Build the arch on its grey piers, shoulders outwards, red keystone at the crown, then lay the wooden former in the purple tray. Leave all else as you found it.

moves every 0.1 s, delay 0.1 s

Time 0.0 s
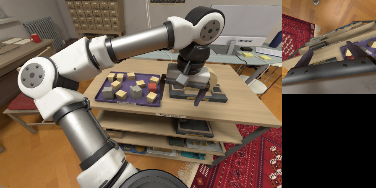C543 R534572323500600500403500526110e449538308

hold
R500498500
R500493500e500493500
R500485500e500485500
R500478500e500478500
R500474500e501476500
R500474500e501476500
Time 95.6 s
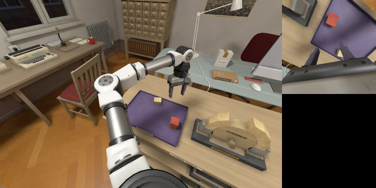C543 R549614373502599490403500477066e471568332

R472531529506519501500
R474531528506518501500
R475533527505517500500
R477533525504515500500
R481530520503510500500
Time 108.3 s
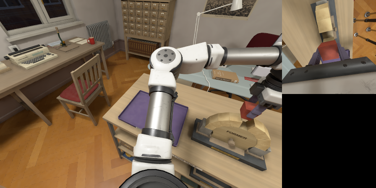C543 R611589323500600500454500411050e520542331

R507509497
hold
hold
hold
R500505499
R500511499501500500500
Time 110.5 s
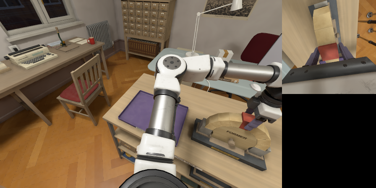C543 R615603322500600501453501412063e525549333

R498472500
R496460500501504500500
R494458499502508499500
R493464497503514498500
R492473495504518498500
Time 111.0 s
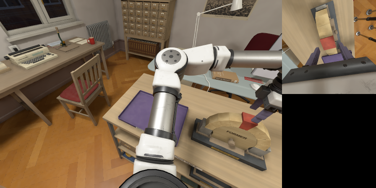C543 R613588321501600503447503415063e524543331

R490484490504520498500
R489492485504520498487
R489502482504520499500
R490509481504520499500
R491515482504520500500
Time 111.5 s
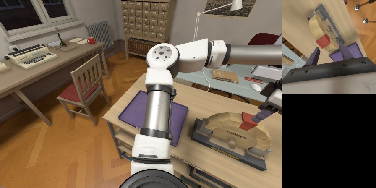C543 R608583315506599509421511439062e518540331

R492518482504520500500
R493519484504520500500
R493520485504520500500
R494522486505520501500
R495524487506520502500
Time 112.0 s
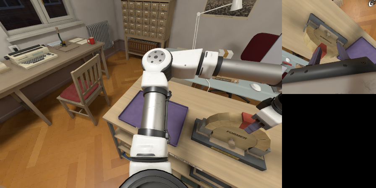C543 R604593306511598514404515475050e515545333

R496525489507520502500
R497526491507519502500
R499527494508519502500
R500528496508518502500
R501528499509518502500
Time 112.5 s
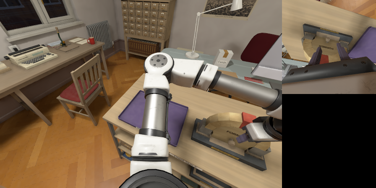C543 R603606302514596524401512510050e517548334

R502529501510518502500
R504529504512517501500
R505528506513516501500
R507528511513515501500
R509527514512513500500
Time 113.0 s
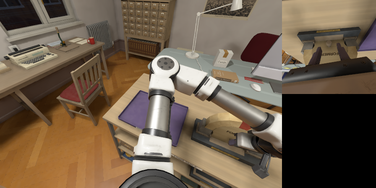C543 R604620304519591537407505537050e521550334

R509522515509508500500
R507515512505504500500
R504507507
hold
hold
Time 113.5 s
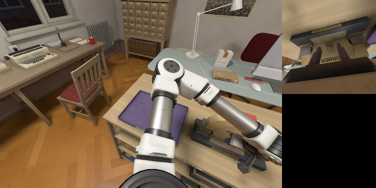C543 R608628309523587544412500547050e524552334

hold
R502510505
R504519510499499499500
R506524512
R506521511
R504515507
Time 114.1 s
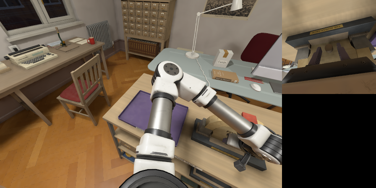C543 R610635313524587543411501546050e525557335

R502509504
hold
hold
hold
R500500500500500500460
R500500500500500500460
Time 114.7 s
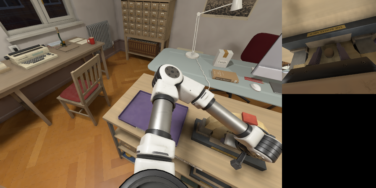C543 R611638314524587543411501546050e525559336

R500500500500500500460
R500500500500500500469
hold
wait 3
R499500499
R498501496
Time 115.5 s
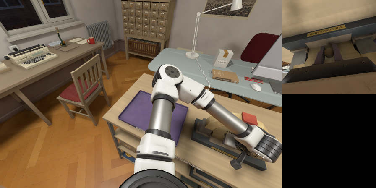C543 R611638314524587543411501546025e525559336

R496502493
R495502491e500504501
R494503489
R493503487
R492502484500500500500
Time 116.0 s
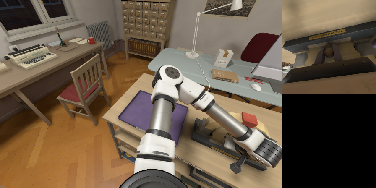C543 R608639310524587543411501546025e526560336

R491501482
R490499480
R489499479
R489497481
R491495485
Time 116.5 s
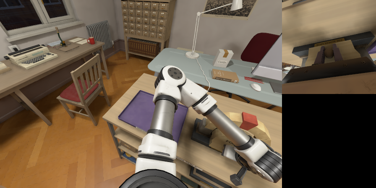C543 R604640302524587543411501546025e528560335

R495495491
hold
hold
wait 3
R500498499
hold
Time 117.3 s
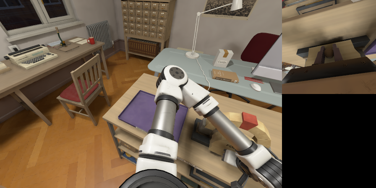C543 R602639298524587543411501546025e529559335

hold
R500498500
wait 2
R494491492500500500500
R487483484498499501500
R480473481493497503500
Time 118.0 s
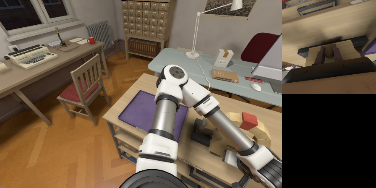C543 R599635294523588542411502546025e528557334

R476466484488495505500e475491503
R473466489485494507500e466496506
R471470493484493507500
R469475499483492507500
R466479505483492506500
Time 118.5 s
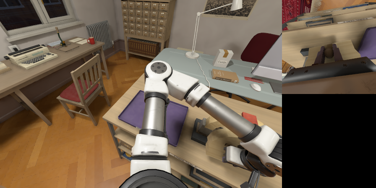C543 R586621290510598520407502536025e512556337

R464485511482492506500
R463491514482492505500
R464495517483492505500
R465498519483492504500
R465500521483492504500
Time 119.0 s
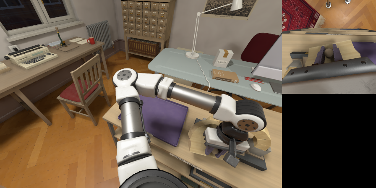C543 R568617297500599489402503522025e484566336

R466502522483492504500
R467503523483492503500
R467504525483491503500
R468504527483491502500
R469505528483491502500
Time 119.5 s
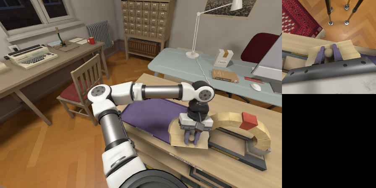C543 R550619309499591458400502506025e462579328

R470506529483491501500e476510484
R472506532483491501500e480498487
R474506535484491500500e487492491
R478507539484491500500e495492497
R484506543484491499500e505490504
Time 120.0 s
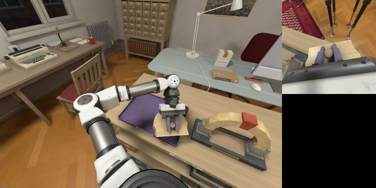C543 R538623323507575434400501492025e453582322

R491507546484491499500e514497510
R500507547486492499500e526501517
R507511544488493499500e533503520
R508514530493496499500e527501515
R505516515e515505508
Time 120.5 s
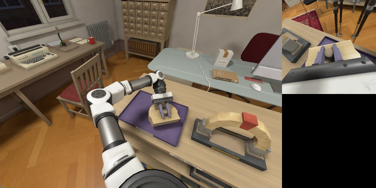C543 R536628346519555418403500477025e465580329

R502511504e506504503
Re502502501
hold
hold
hold
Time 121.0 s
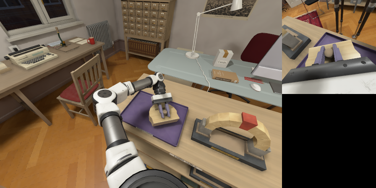C543 R537631348519555419403500477025e466582330

hold
R500504500
R500509500500499500500
R500512499
R500510499500500499500
R500507500
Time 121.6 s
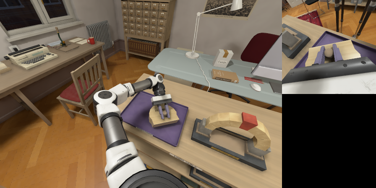C543 R537635347520554418403500476025e466584330

R501505500500500500531
R500503500
hold
R500501500500500500500
hold
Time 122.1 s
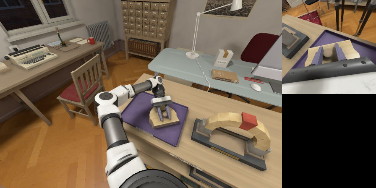C543 R537637347520554418403500477052e467585330

hold
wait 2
R499489502
R498475504500500500540
R497462501500500500540e495478499
R497457496500500500540e491474497
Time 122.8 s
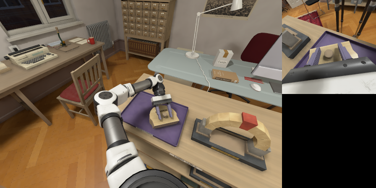C543 R537630348520554418403500477056e466581330

R496455492500500500540e490473495
R495457491
R496466493
R498476495
R499488497
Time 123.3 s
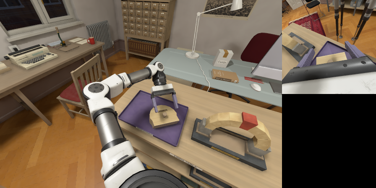C543 R535610345520554418403500477100e461570327

hold
hold
hold
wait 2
R500502500
hold
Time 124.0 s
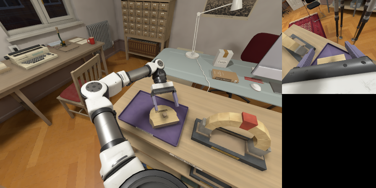C543 R534608344520554418403500477100e461570327

hold
hold
hold
hold
hold
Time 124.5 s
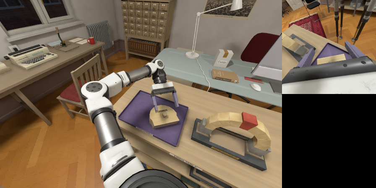C543 R534609344520554418403500477100e461570327

hold
hold
hold
hold
hold
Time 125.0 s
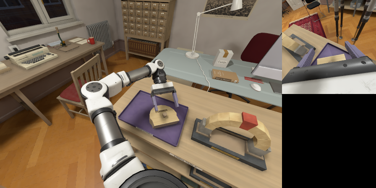C543 R534609344520554418403500477100e461570327

done
